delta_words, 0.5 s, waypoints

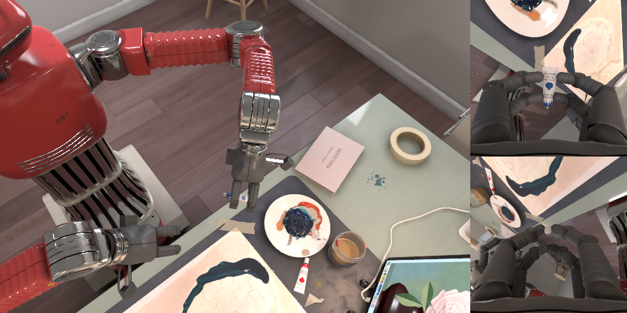R -143 713 215, 45 83 32, -89 46 7, 8, tips 18 -12 147, 18 12 146, -18 6 146, -18 -7 146. L 10 728 313, -13 92 -37, -9 -38 -92, 17, tips 18 18 130, 18 -15 130, -18 -15 130, -18 15 130. Camera 1603, -1 86 51, 100 1 0

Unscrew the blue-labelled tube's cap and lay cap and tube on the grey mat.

R down 51 tipnear 8 cw 3 tipleft 14 close 8t500506497i498492497m500495498r500505498 L right 72 down 14 away 59 tipaway 8 cw 38 tipright 15 close 16t500498499i498504498m498503499r498498499
